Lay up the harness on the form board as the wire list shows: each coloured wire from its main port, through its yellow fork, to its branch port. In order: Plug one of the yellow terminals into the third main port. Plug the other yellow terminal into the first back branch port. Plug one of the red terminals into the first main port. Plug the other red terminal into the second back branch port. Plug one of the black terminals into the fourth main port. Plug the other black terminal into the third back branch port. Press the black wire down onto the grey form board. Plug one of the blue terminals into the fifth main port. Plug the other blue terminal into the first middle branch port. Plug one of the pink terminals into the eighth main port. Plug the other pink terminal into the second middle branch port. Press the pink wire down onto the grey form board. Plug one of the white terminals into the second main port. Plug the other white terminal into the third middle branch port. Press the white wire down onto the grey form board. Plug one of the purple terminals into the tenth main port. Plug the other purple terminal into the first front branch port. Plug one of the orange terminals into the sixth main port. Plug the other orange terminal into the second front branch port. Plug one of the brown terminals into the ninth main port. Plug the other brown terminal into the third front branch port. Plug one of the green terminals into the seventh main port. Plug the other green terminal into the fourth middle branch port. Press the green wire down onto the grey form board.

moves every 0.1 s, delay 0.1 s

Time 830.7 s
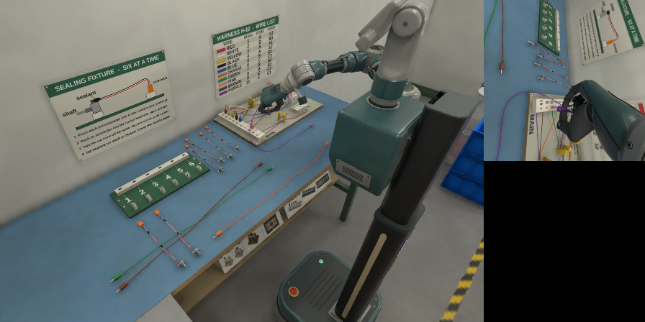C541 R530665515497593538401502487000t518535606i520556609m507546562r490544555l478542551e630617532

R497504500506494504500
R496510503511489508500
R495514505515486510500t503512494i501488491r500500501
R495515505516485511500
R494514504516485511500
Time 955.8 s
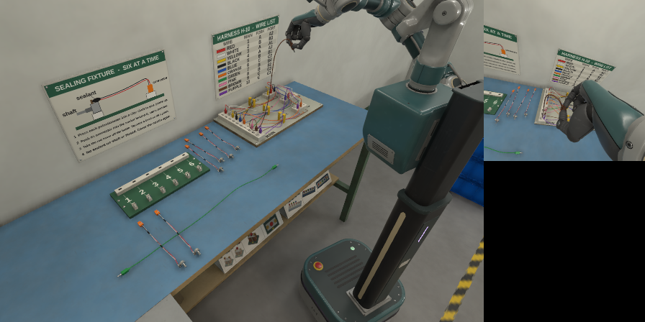C541 R541590497466593490456493590000t519535606i519556608m507545563r490543556l478542551e632570524

R462456490489503518500t503522485i505480484e482496487
R463456508489503519500t503523485i505479484
R468460520489503518500
R474468522491503516500e499499498
R483478515494502511500e504494497
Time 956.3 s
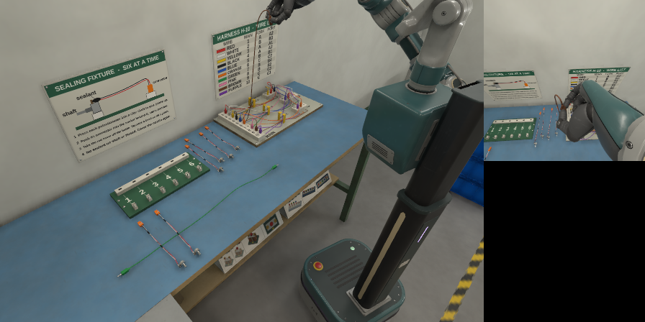C541 R522569498439576477463498593000t519536606i519556608m507545563r490543556l478542551e626570519

R493488506498501506500
Rt502521486i505480485m500500499
Rt501517490i504484489m500501499r500501499l500500499
Rt500512493i503487492m500501498r500501498l500501499
Rt500510495i502489494
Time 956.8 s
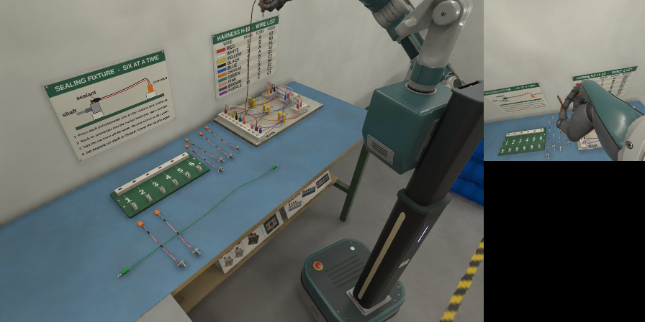C541 R518564501433571476464498593000t519537606i519556608m507545562r490543556l478542551e627568519

Rm500499500r499500500
Rl500499500
R501500498
hold
hold
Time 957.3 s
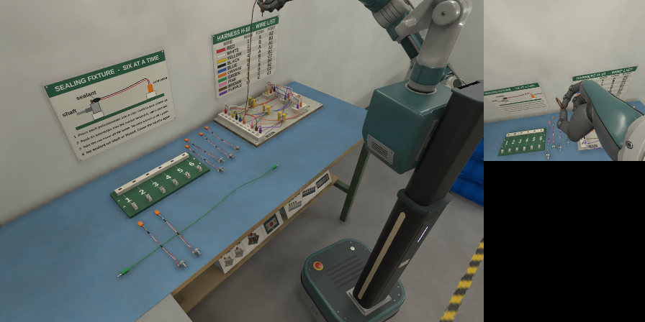C541 R518564501433571476464498593000t518536606i521556608m507545562r489543555l477542550e627568519

R500500498
hold
hold
hold
R500495513i500488492m500501501l501500501
R501489529
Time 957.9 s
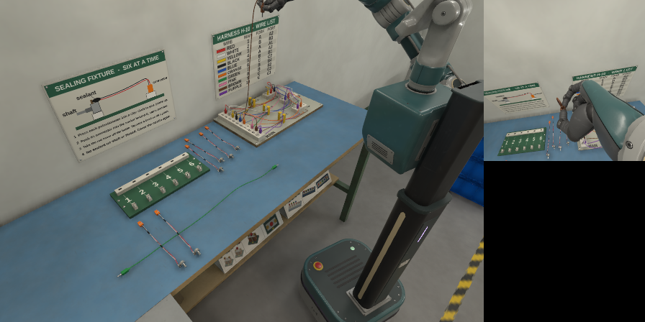C541 R518564502433571476464498593000t518536606i520556609m507545562r489543555l478542550e627569519

R504484546499501500500
R510484554499502499500t502511494i502489493
R523490554498505497500e518502512
R537499548496507496500e527502516
R547506540495509495500t502512494i496489492e534504518
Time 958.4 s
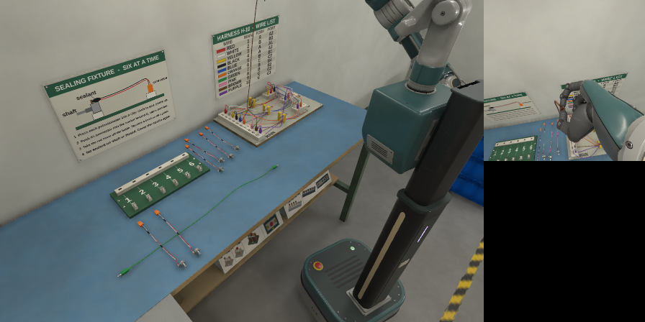C541 R527559527435572477469503595000t517535607i527554608m507546563r489544556l478542551e635570525

R552512536493510493500e536507518
R553514533493510492500t504513493i497488491
R553515532493510492500t504515491i502486490
R552517531493510493500t503518489i504485489
R551520531493510493500t503520488i504483488
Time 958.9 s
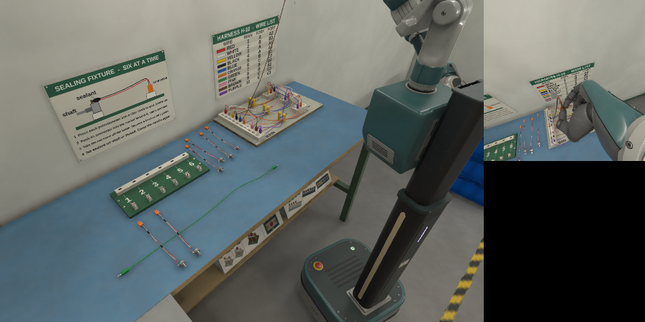C541 R555566545439576479487517598000t519535607i519555608m507546563r489544556l478542551e653575533

R550524530494509493500t503522486i504481486e537514511
R549528528495508493500t503524484i505479484e539515509
R548532526495507494500t503522486i505481486e540518508
R546535525495507494500t502520487i504482487
R544538523495506495500t502517489i504484489
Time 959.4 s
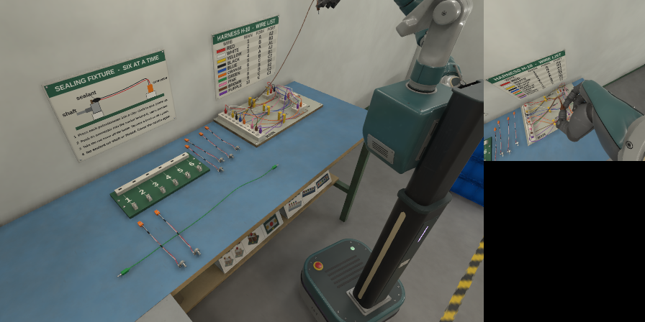C541 R580581559444580479504528596000t520536607i519555608m507546563r489544556l478542551e673584537

R543541522496506495500t501513493i503488493m500500499r500500499l500500499
R543542522496506495500t500511494i502490494
R543542522496506495500t501512494i503489493
R542542522496506496500t500511494l501500501
R541542521496505496500t501511494m500500501r500500501e535522493
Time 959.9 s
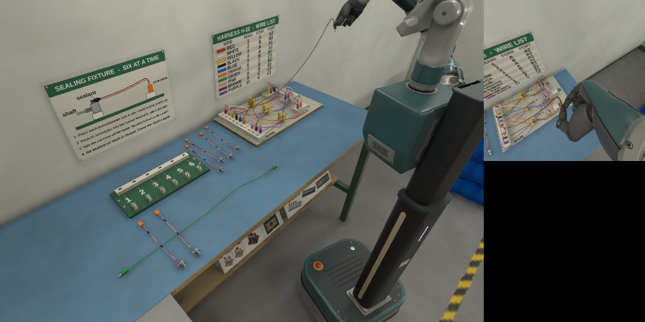C541 R603603570448582478516534593000t519536607i519555608m507546562r489543555l478542550e692597538

R536537518497505496500i502490494
R529529514498504496500
R516516508t501512494i503489493
R506505502499501499500t500511494
hold
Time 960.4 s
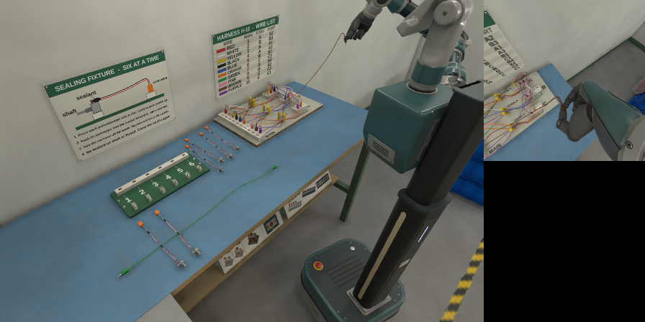C541 R615616577450584478522537590000t519536607i519555608m507546563r490543556l478542551e701603535

R499499498
hold
hold
hold
R499499499
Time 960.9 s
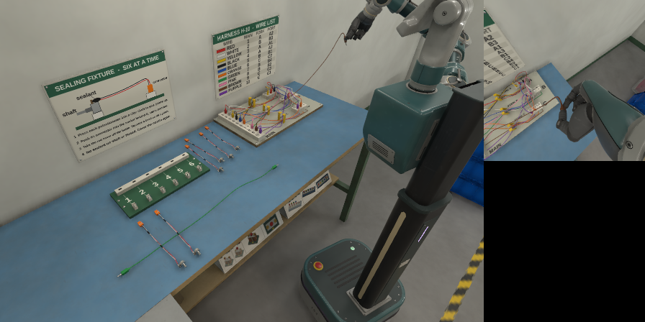C541 R615616577450584478523537590000t519535607i519555608m507546563r490543556l478542551e701603535

hold
hold
R499499498
hold
hold
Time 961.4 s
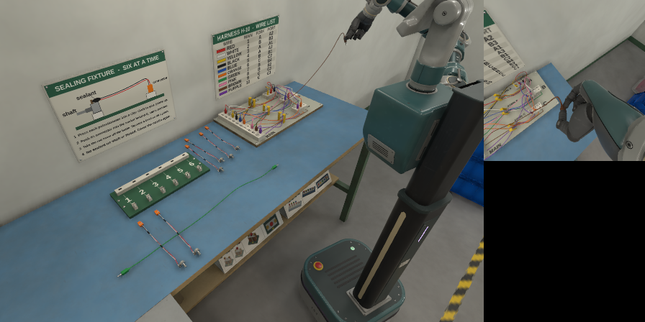C541 R615615577450584478523537590000t519535607i519556608m507546563r490543556l478542551e701603535

hold
hold
hold
hold
hold
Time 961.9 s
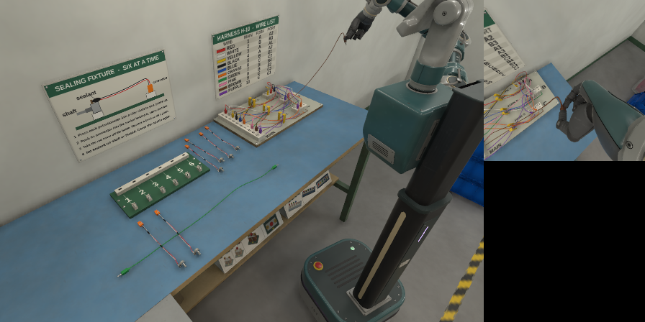C541 R615615577450584478523537590000t519535607i519556608m507546563r490543556l478542551e701603535

hold
R503508491
R507516484
R510521480
R509519481
R505513487
R501505494
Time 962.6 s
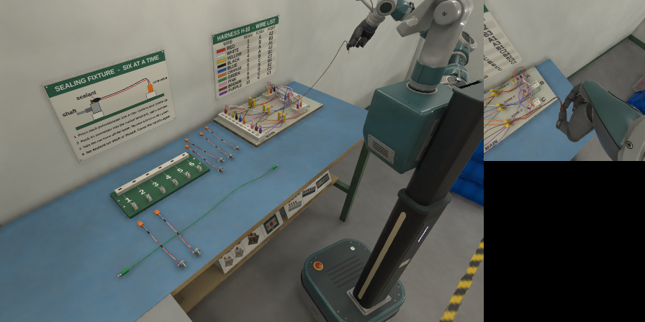C541 R618624570450584478523537590000t519535607i519556608m507546563r490543556l478542551e708607532

hold
hold
hold
R500499498
hold
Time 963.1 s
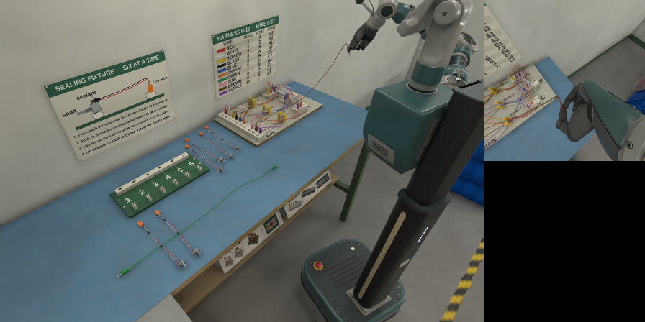C541 R619624569450584478523537590000t519535607i519556608m507546563r490543556l478542551e708607532

hold
hold
Rt499512493
R499500500
R495500506
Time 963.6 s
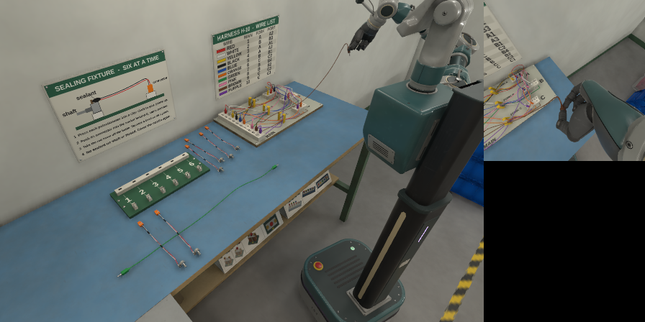C541 R619624569450584478523537590000t519535607i519556608m507546563r490543556l478542551e708607532

R491502513
R490508516
R492515513
R496522507
R499527501e507508497
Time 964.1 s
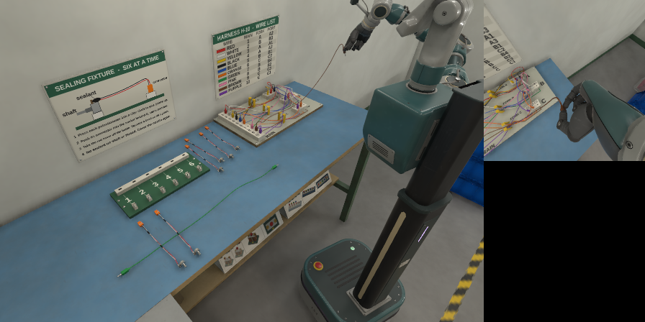C541 R615628576450584477522537590000t518535607i519556608m507546563r490543556l478542551e705609534

R500531499
R498530500
R488526509
R479521520
R471522529
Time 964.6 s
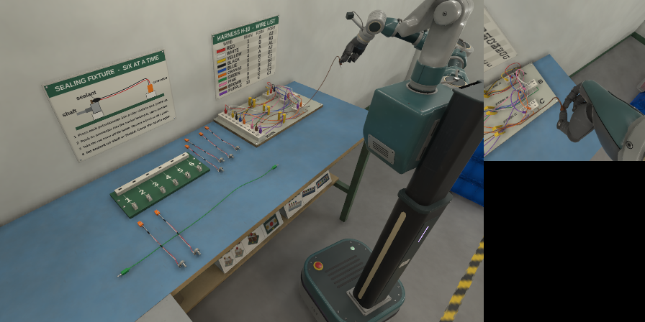C541 R613643579450584478523537590000t518535607i519556608m507546563r490543556l478542551e703614535

R469527534501500500500t500513493i502488492
R469534536503500502500t501515491i503486490e469512513
R469539536506500504500t501517490i502484489
R470536535514499508500t502519488i501482487
R470530529521499512500t503521487i503480485
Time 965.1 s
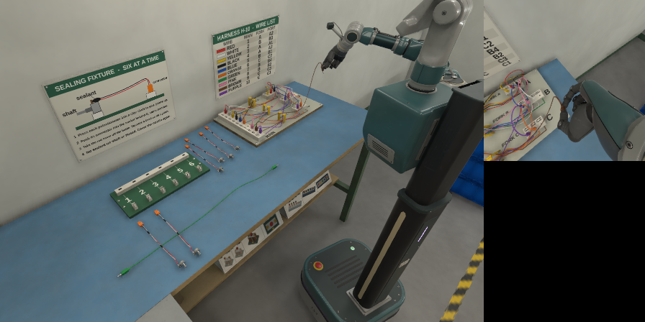C541 R598659597448583481521534592000t516536606i520556609m507546563r490543556l478542551e688621541

R475525502524499513500t504523485i504478483
R479524471522499513500
R484525450518499511500i505478482
R486528447513499509500t505521486i505480484e511528491
R487532459508499506500t505523484i505478482e502525494
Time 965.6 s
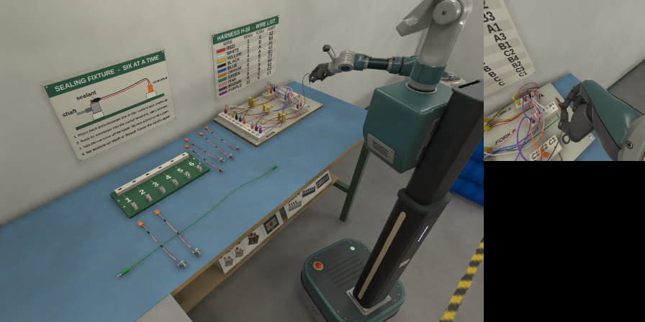C541 R586672591433574508515503599000t516536607i519556609m507546563r490543556l478542551e694635538

R488533474
R490532485t505519488i505481486m500500499r500500499
R492527490t504515491i503485489m500500498r500501498l500501499
R495516494t504511494i503488492
R498506497m499500500r500500499
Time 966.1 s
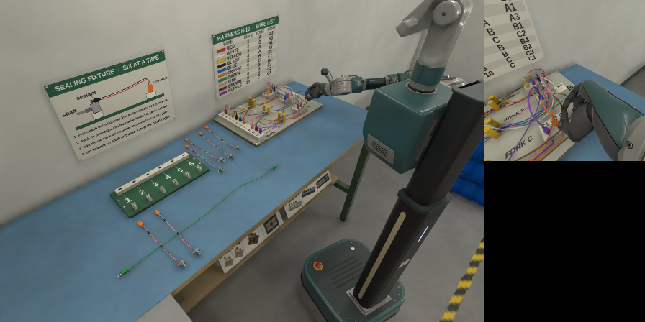C541 R581688581431571511515499599000t516536607i519556609m507546561r490544555l478542550e691644536

Rm500500501r500499500l500499500
hold
hold
hold
hold
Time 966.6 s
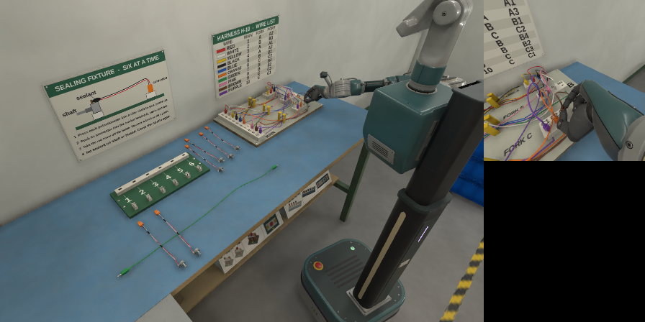C541 R581688581431571511515498599000t518536607i519556608m507546562r490543555l477542550e691644536

hold
hold
hold
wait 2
R500502501501501500500
R500506504502502500500
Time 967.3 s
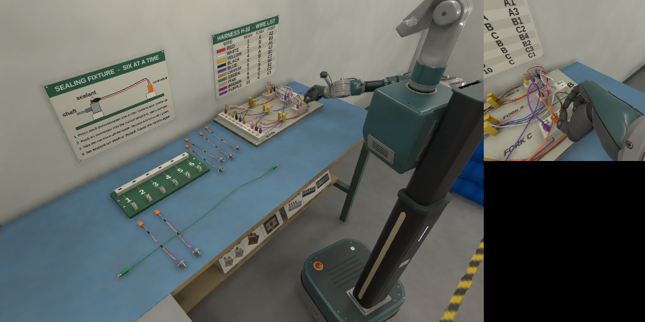C541 R581689581431571512515498599000t518536606i519555608m507546562r490543555l477542550e691644536

R499508503
R499506501
R500503499
hold
R500500499
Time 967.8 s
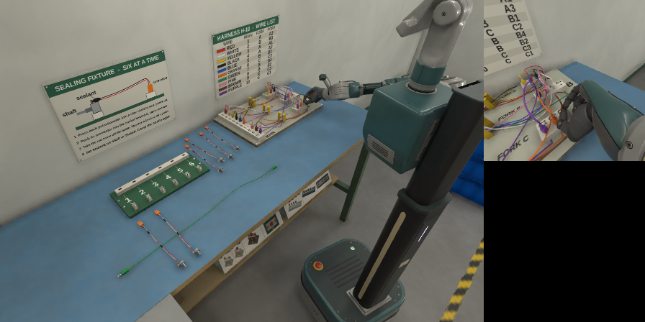C541 R581691583431571514516497599000t518536606i519555608m507546562r490543555l477542550e690646536

hold
hold
R500501499500500499500
hold
R500501499
hold
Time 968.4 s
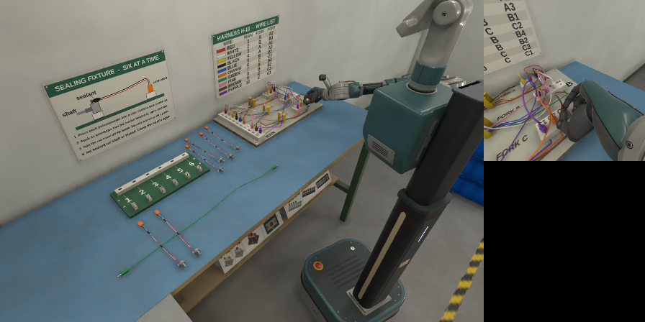C541 R581692583431571514516497599000t518536606i519555608m507546562r490543555l477542550e690646536

hold
R499501499499500500500
R499502499499500501500
R499501498t500513494r500500501l501500501
R500500498t501515492i503486491
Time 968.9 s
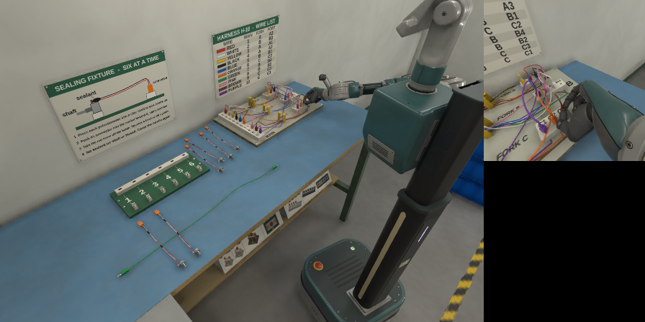C541 R581692583431571513516498599000t518535607i519555608m507546562r490543555l477542550e690646536

R500499500t501517490i503484489
R500500501t502519488i504482487
Ri504483488
R500500501i504482487
Rt502522486i504481485
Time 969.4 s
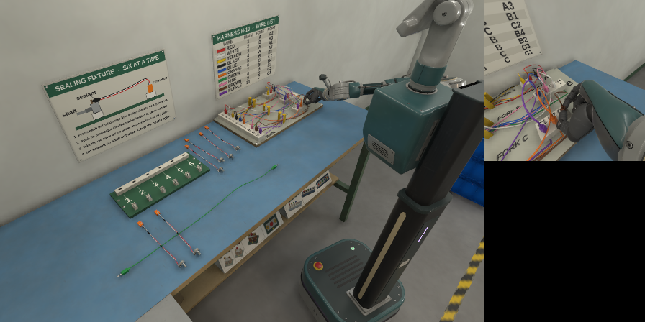C541 R581692583431571513516498599000t518535607i519555608m507546562r490543556l478542551e690646536

Rt502524484i505479483
hold
hold
R500502499
R500505498501500499500e500499500
R500507498
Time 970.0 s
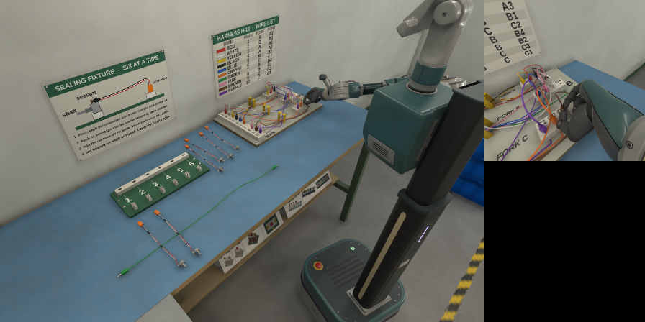C541 R581692583431571513516498599000t518535607i519556608m507546562r490543556l478542551e690646536

R500508498
R501510498
R500511499500500500500
R500509499
hold
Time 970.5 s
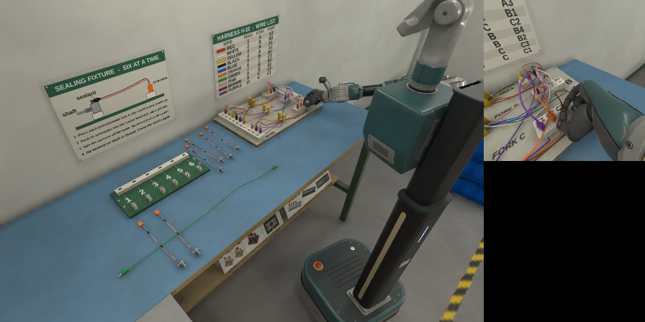C541 R581695582431571514516497599000t519535607i519556608m507546562r490543556l478542551e690647535

hold
R500503499t501513493i502488493
R500500499t500501500i500499500
R500499499t500499500i500501500
R500498499t499498500i499502500
R504491498t500498500i500503500
